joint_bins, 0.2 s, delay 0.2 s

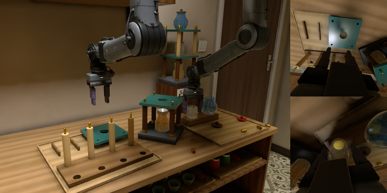R joints -14 -2 3 78 2 -64 12, 302 -255 882, 0 0 -100, -29 -96 0, 76. L joints -11 -1 -2 96 12 -84 -11, 361 239 999, 0 -1 -100, -2 -100 1, 50. Torso joints 768. Base. Camera -561 603 1292, 81 -52 -27, -54 -84 1

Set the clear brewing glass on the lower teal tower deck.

128 128 128 129 128 128 128 138 128 128 128 128 128 128 128 135 128 128 128 128
